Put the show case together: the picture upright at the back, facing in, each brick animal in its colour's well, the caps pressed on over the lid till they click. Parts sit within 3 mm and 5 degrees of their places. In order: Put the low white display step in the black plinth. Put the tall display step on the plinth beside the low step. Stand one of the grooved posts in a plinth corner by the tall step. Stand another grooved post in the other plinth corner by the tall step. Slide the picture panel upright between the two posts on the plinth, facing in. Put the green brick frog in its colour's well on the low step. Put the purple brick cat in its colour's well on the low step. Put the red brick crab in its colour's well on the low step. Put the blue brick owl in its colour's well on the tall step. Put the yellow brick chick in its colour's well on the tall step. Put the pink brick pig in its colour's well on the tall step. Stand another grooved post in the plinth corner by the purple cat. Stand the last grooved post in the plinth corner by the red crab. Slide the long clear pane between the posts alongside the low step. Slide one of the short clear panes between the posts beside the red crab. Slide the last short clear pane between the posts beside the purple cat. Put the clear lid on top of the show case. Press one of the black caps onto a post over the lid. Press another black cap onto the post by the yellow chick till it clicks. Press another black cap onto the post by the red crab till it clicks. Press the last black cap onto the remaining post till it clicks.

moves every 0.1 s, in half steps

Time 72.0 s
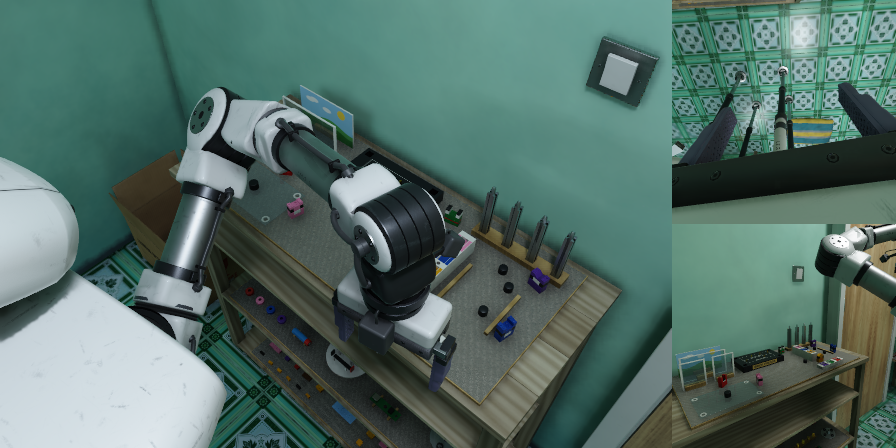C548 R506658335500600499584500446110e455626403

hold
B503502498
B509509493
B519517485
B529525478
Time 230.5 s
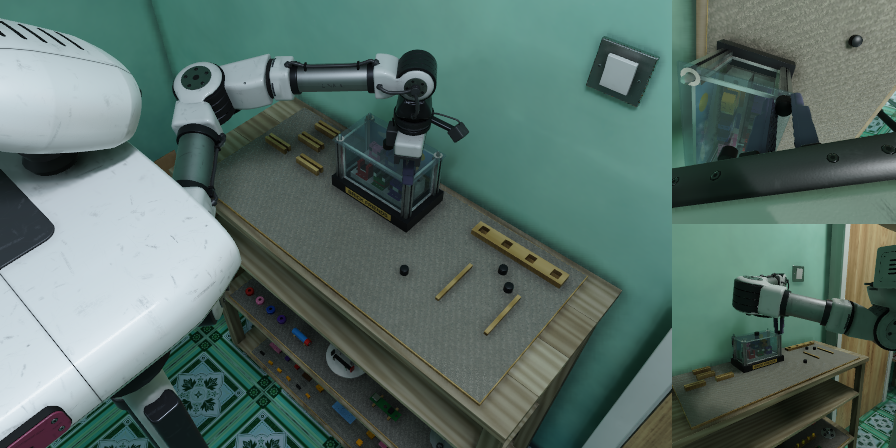C548 R523702454500600499478499403017e434652458

R500500500
R500496500
Re501490498
hold
R498502499
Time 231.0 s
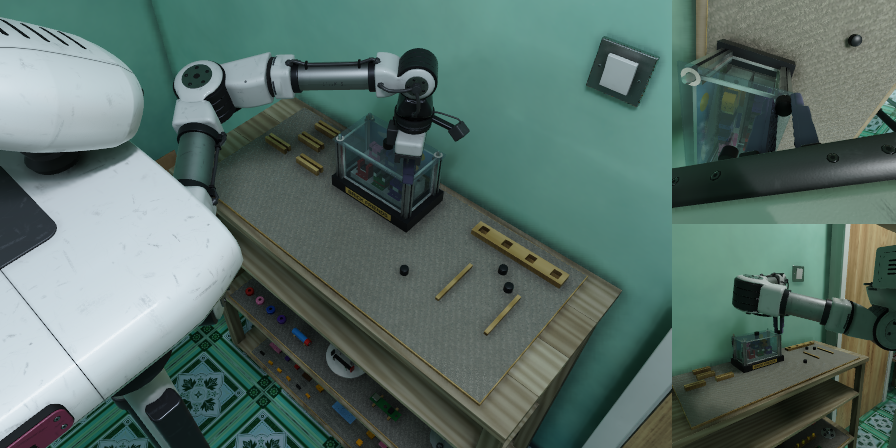C548 R523701454500600498478498403017e434651458

R498504499
R500504500
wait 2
R500502500500500500510
R500502500500500500506
hold
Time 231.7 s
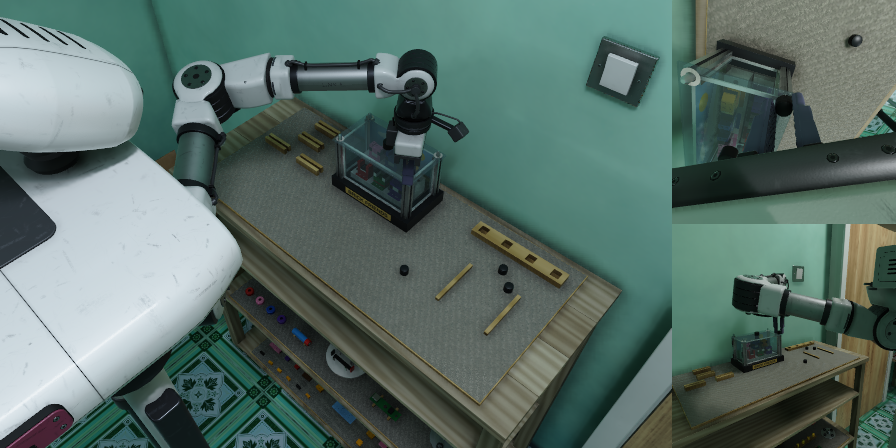C548 R523702454500600498478498403019e433651458

hold
hold
hold
hold
hold
R500484500
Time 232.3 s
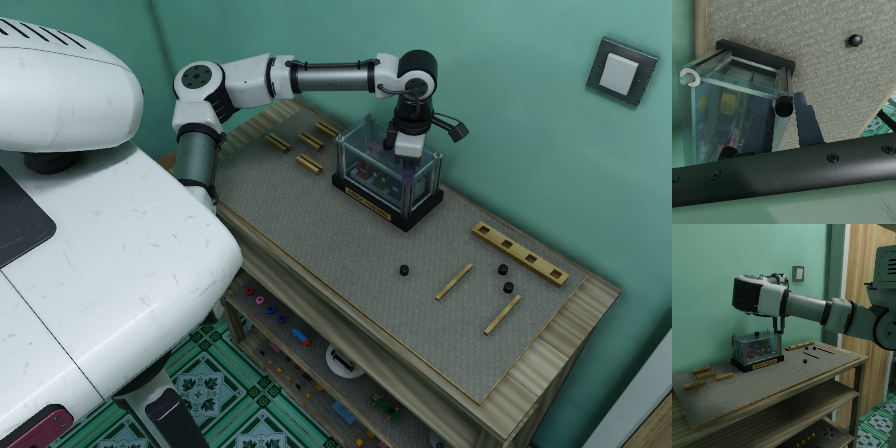C548 R523702454500600498477498403023e434651458

R501468498
R509460491500502500500
R522464480500504500500
R543488460500508500500e546488496
R562516443500510500507e566498496
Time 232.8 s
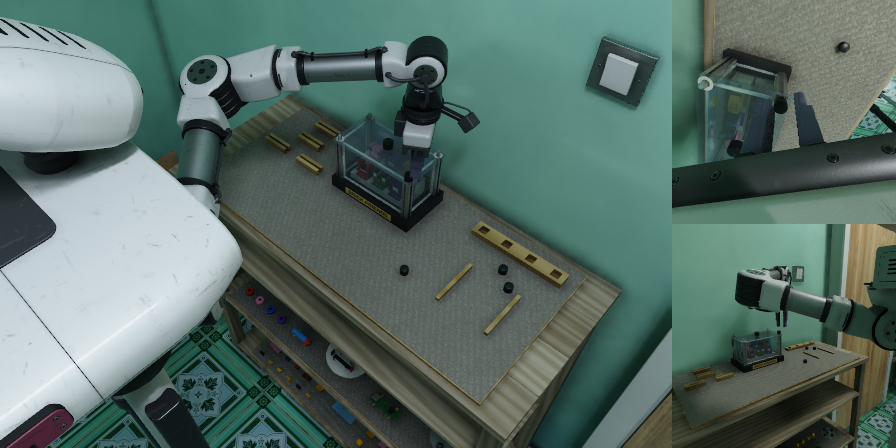C548 R527694450500600498475498403023e439648457

R572540433500512500500e578512496
R576552430500514500500e582520493
R576556430500514500500e584524490
R576556430500512500500e584524485
R576556430500512500500e584528481
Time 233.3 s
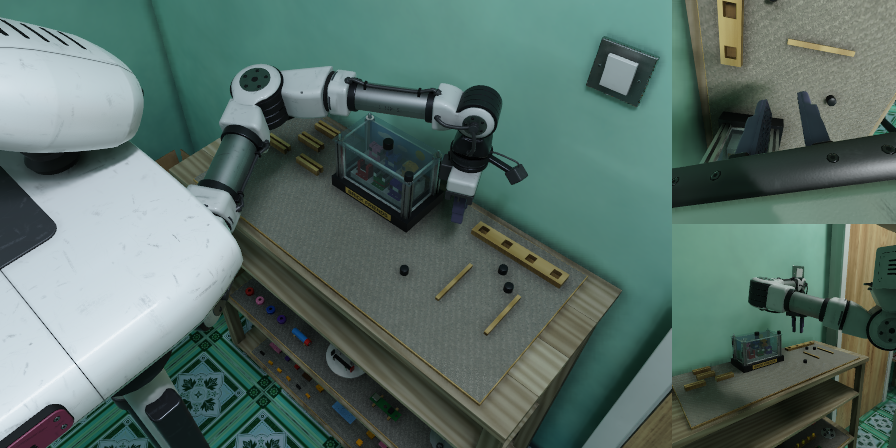C548 R547707432499600498464498407030e460652454

R575556432501514498500e584532476
R575556432501514498500e583530471
R571554434501512498500e581526465
R562552443498510499500e569530467
R547548457498508499500e549526475
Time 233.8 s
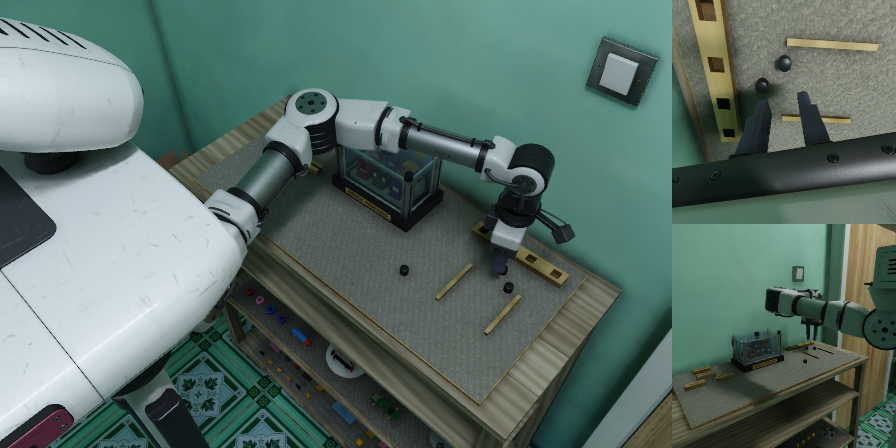C548 R565721415498600499453498412030e482660446

R527538476
R510526490501502498500
R502514497
R500506500
hold
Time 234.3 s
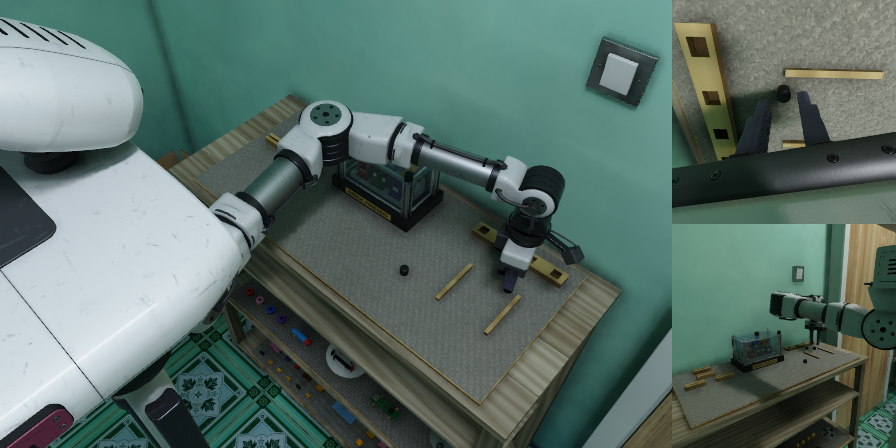C548 R569728412499600499451498413030e485663444

hold
R500516500
R499532502
R499538502
R500530500
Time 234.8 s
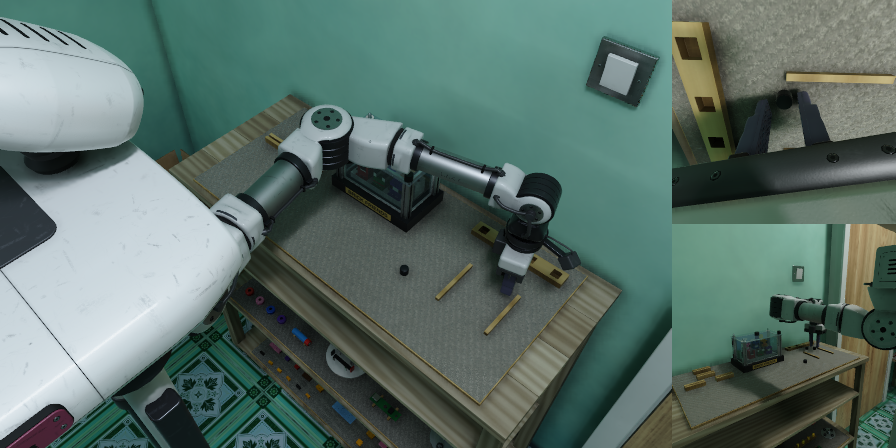C548 R569733412499600499452498413030e485666445

R500516500
hold
R500500500
R500500500502500501470
hold
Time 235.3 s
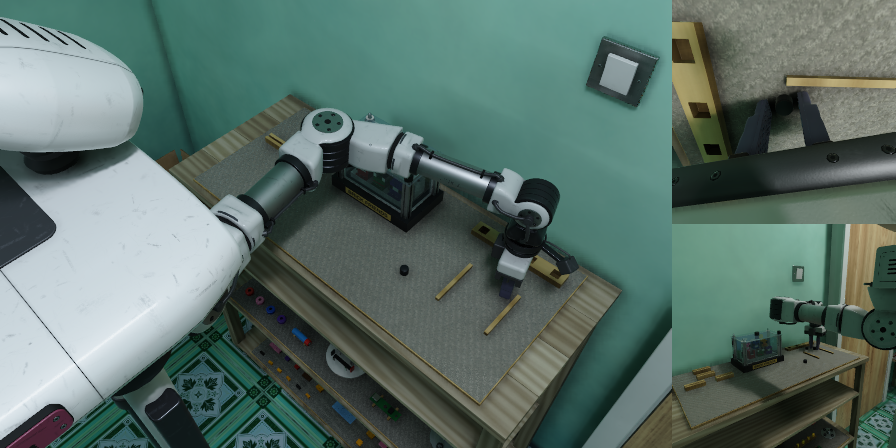C548 R569735412499600499452498413030e486668444

hold
hold
hold
hold
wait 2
R499484502
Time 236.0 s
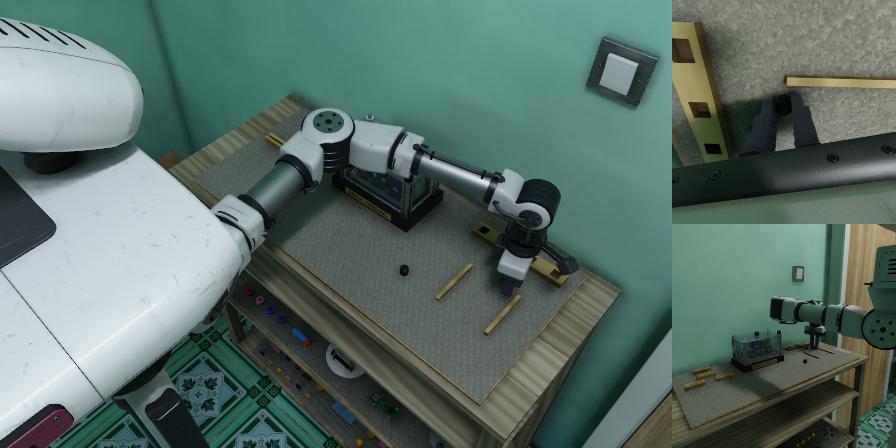C548 R569735412499600499452499413017e486667444

R498466508e497478501
R488448525e481468510
R475442548e464466519
R464438569
R458438584
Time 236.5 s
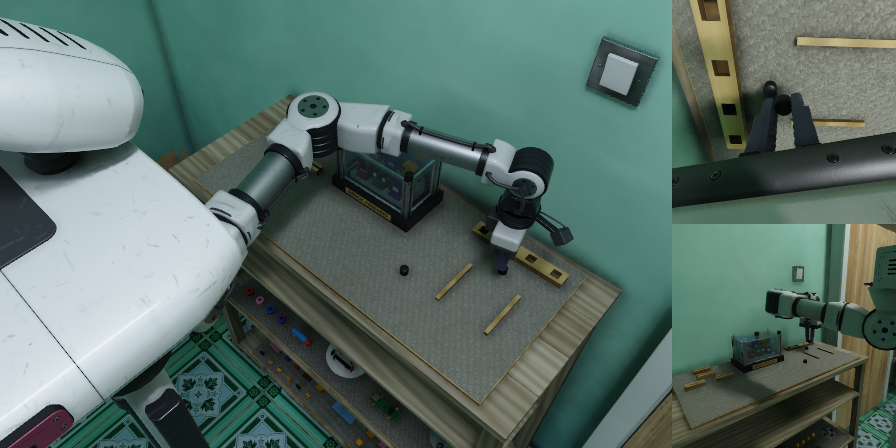C548 R564722421499600499452499413017e479660448

R454436591
R454436591e440468521
R454436591e445468517
R454438591e449468513
R454438591500498500500e453472510
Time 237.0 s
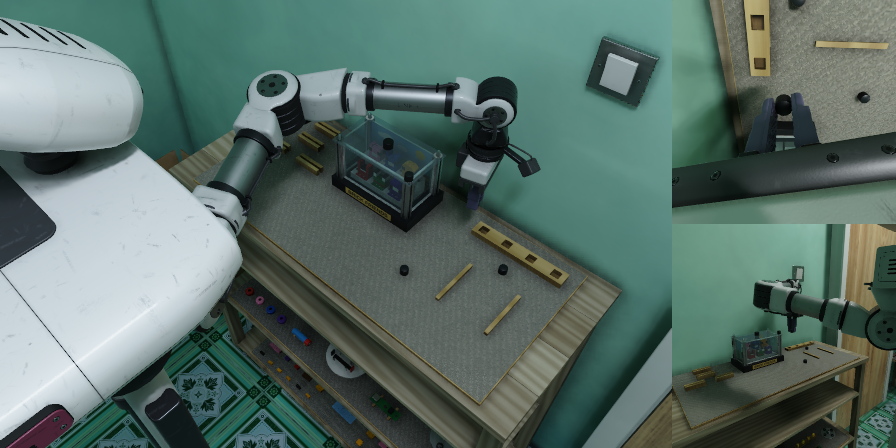C548 R553707442499600499451499413017e463653453

R454438591e457476508
R455442589e460476505
R456452587e466480504
R462476575e473490503
R472502558
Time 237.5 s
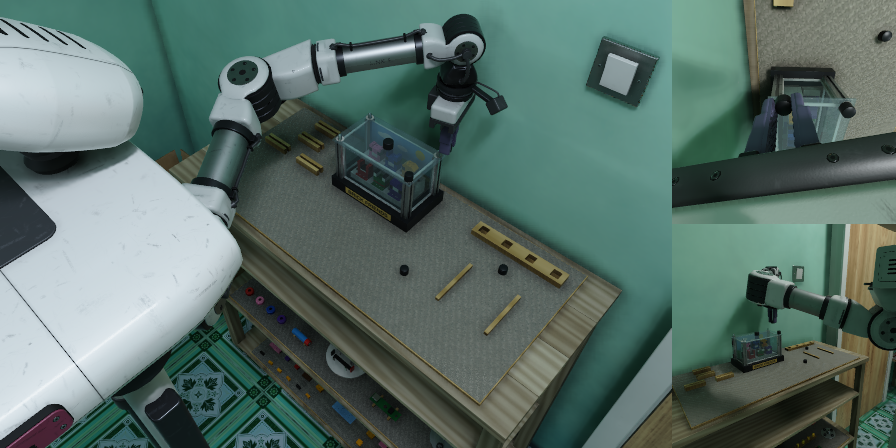C548 R541693466499600499452499412017e453648455

R483520534
R492524514
R499516502
hold
hold
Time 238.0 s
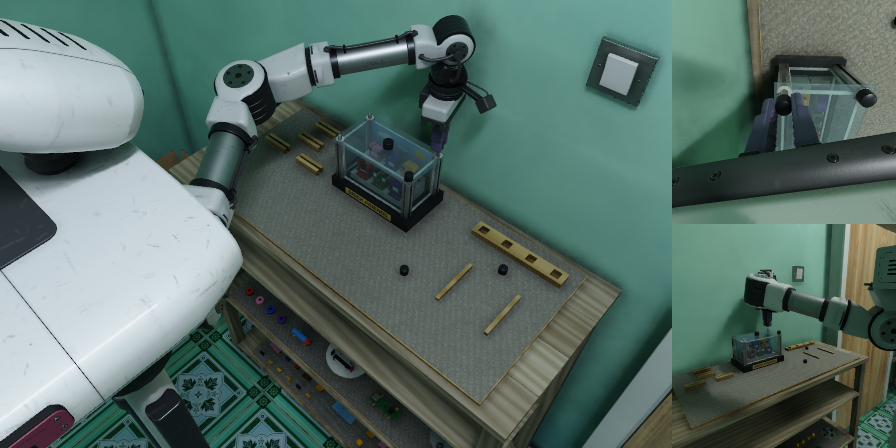C548 R538697472499600499452499412017e451650456

hold
R500506500502498501500
R500512500
R500516500
R500516500
R500516500
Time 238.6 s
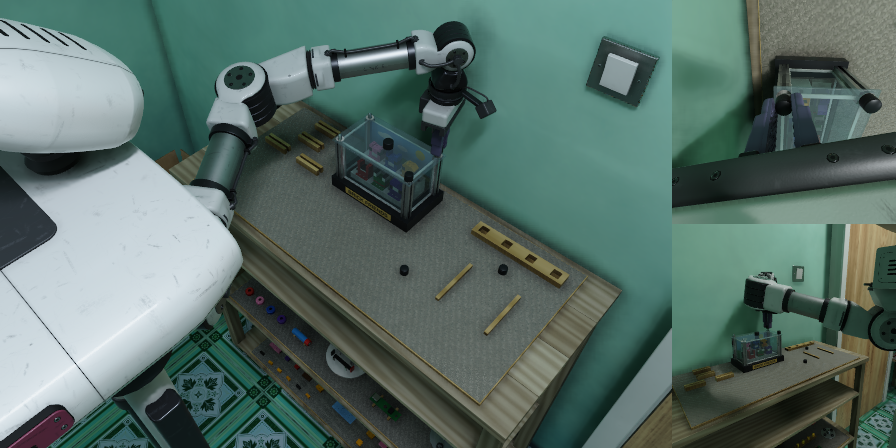C548 R539700471499600500453499412017e451652456

R500514500
R500508500
hold
hold
R500510500
R500516500
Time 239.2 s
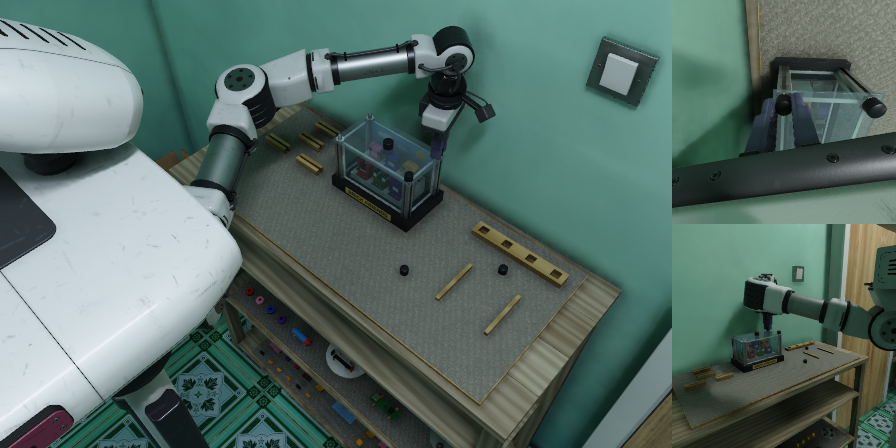C548 R539701471499600500453500412017e451653457

R500520500
R499526502
hold
hold
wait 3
R502516501
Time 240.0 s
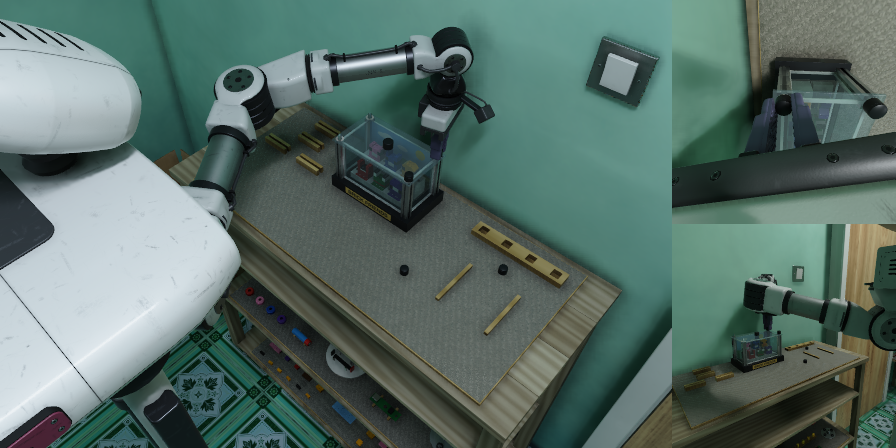C548 R538702471500600500453500412017e451653457

R502506501e505492498
R500502500
R500498500
R500496500
hold
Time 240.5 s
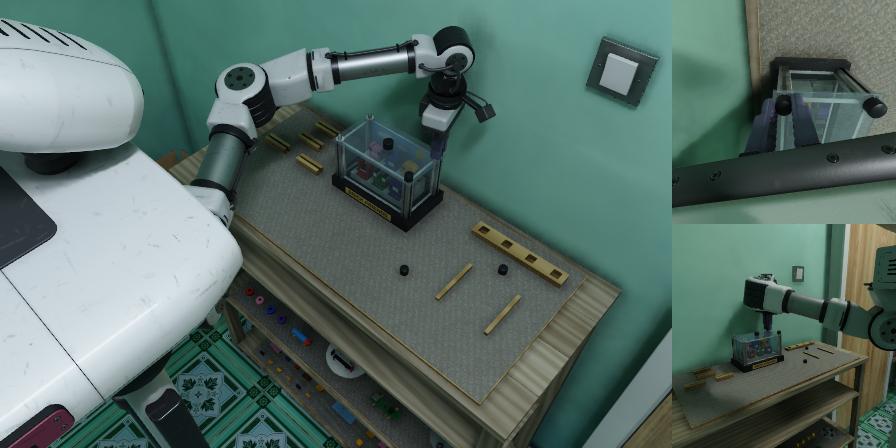C548 R539701471499600500453499412017e451652456

R500500500
R500504500
hold
hold
R500504500499500502510
R500504500499500502506
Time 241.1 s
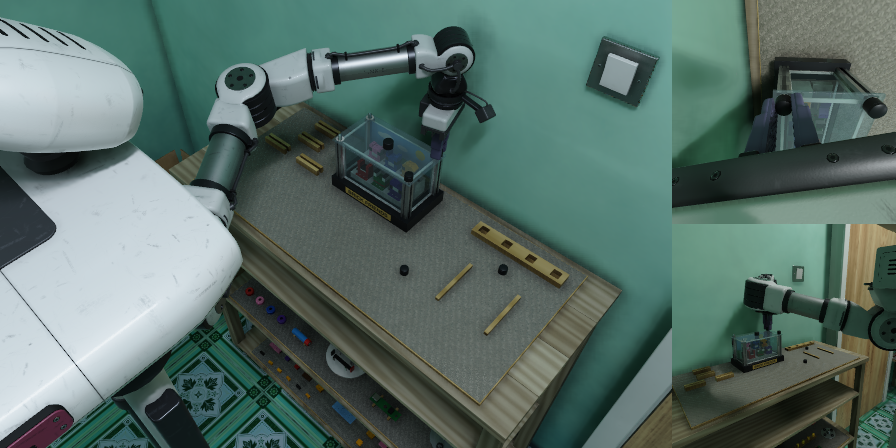C548 R539702471499600500453499412017e451652456

hold
hold
hold
hold
hold
hold
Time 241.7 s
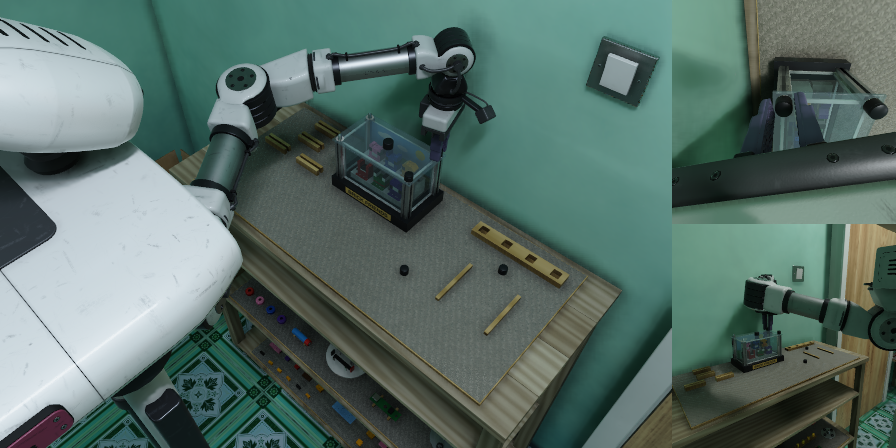C548 R539702471498600500453499412023e452652456

R500482500
R501464498
R510456483
R522468464
R538498436500502500500e530492492
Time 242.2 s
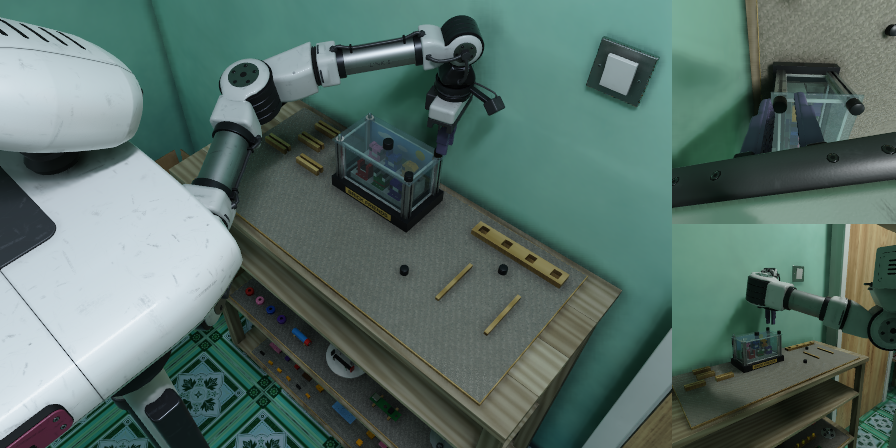C548 R542695467498600500453499412023e454649455

R550528418500502500507e537502491
R556552408e546518491
R556564408e549526491
R554568408498500499500e552532490
R553566410e556532486
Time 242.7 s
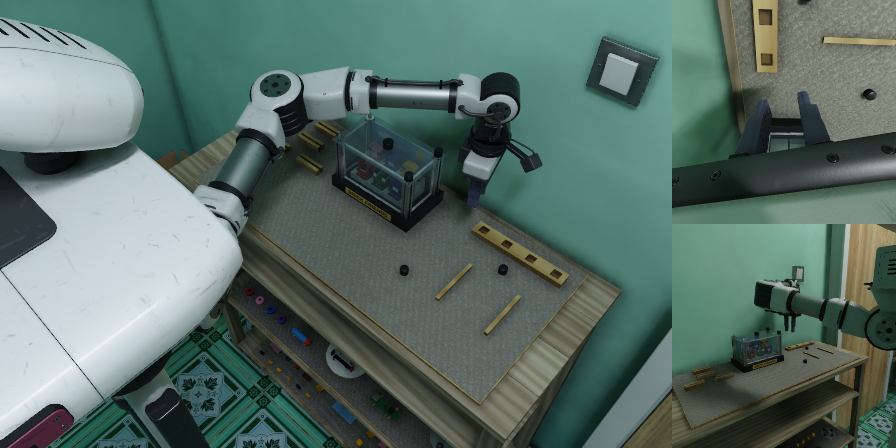C548 R556709443498600499452499412030e466654453

R555566409e559530480
R554566411e561532477
R547562423499502497500e553534479
R536556440e543526481
R521544463e525524489
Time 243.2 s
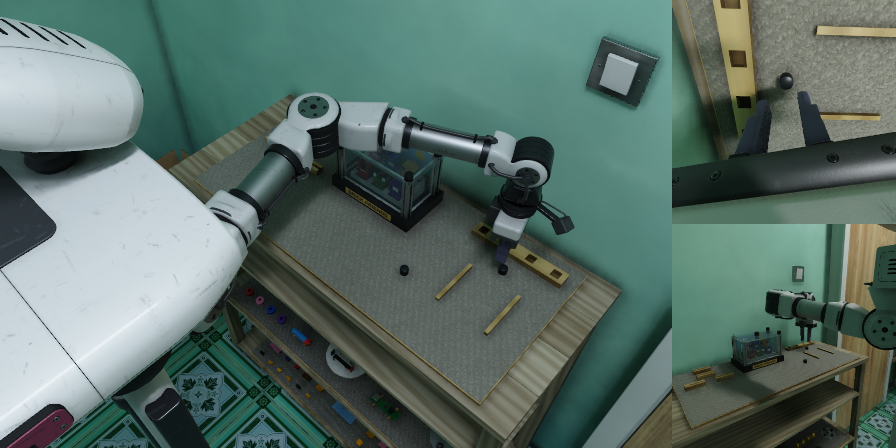C548 R567725423499600499451499413030e481661447

R509530484e512518495
R502516497e503506499
Re500500500
hold
hold
R500516500
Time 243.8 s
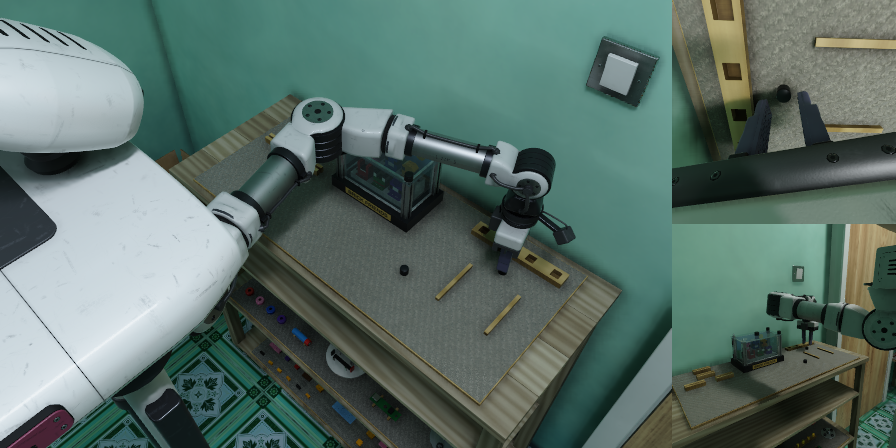C548 R568728422499600499451499413030e482663447

R500532500
R500538500499500502500
R500530500
R500516500
hold
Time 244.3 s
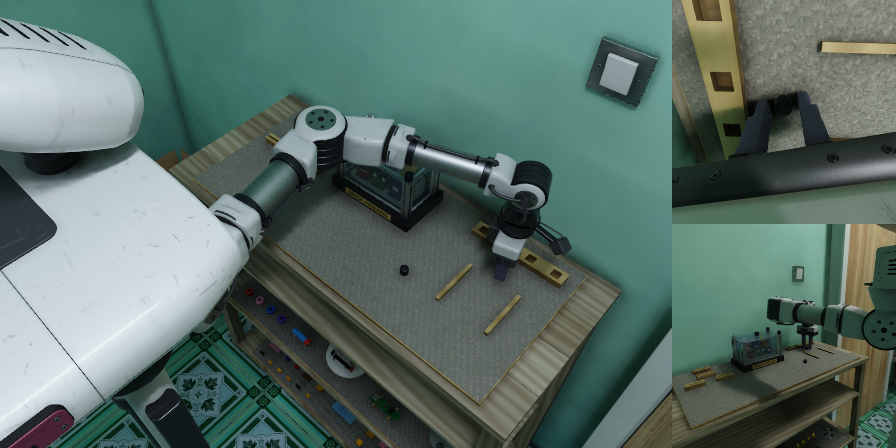C548 R568735422498600498451498413030e483668446

hold
R500500500500500500470
hold
hold
hold
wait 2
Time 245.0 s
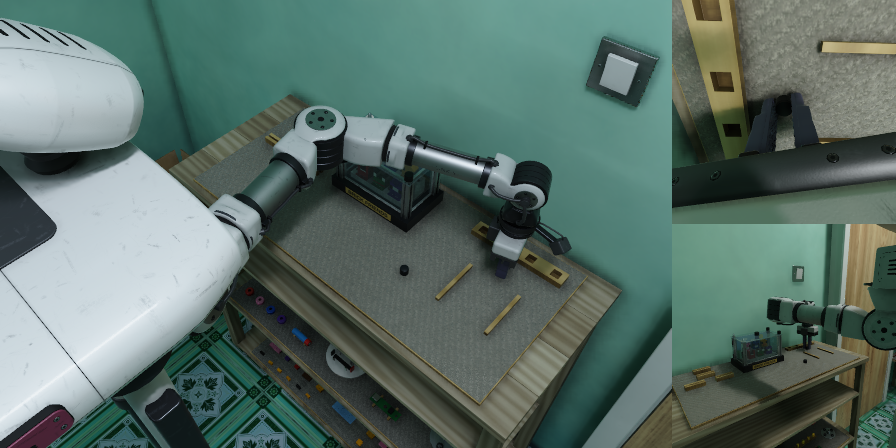C548 R568735422499600499451498413017e483668446

hold
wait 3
R498482503
R491462509
R471440523e465468517
R450430541e444460526
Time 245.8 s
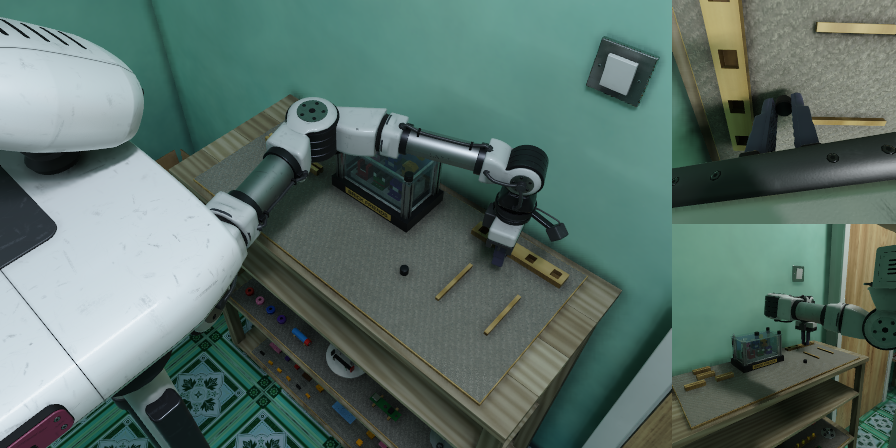C548 R564726426499600499451498413017e479664448

R433422554e423452530
R423422560
R422418562
R421418563499498502500e416462519
R421420563e417460513
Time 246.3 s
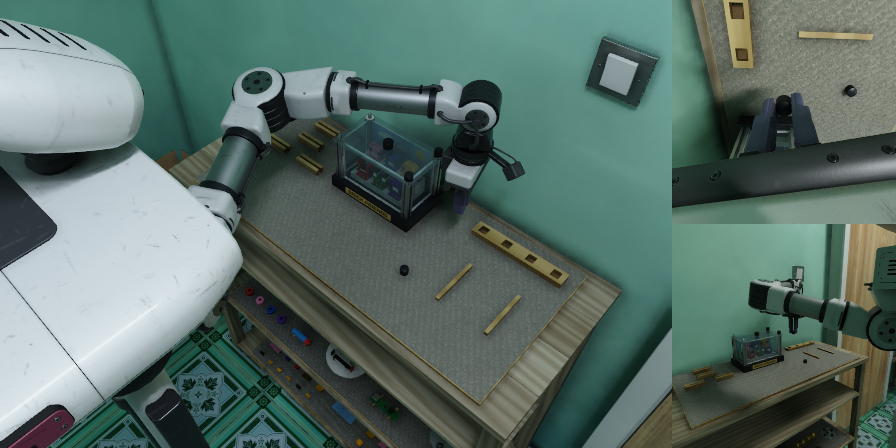C548 R544705442499600498452498412017e458654455

R421422563e420462508
R418428564e419470505
R414440569e416478503
R407466576e409490502
R402488581e408504501
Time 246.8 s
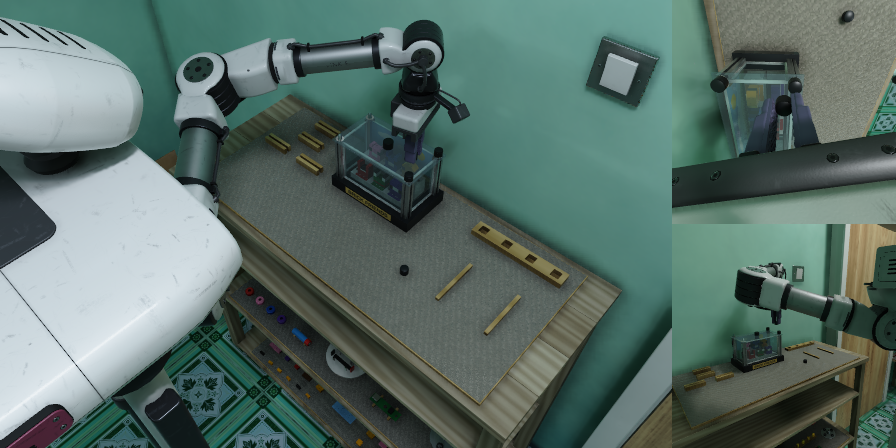C548 R522691460499600498452498412017e436647456

R400502581e410512498
R400504581e414512493
R400504580e419510489
R404504577e429510488
R418510564e444512489
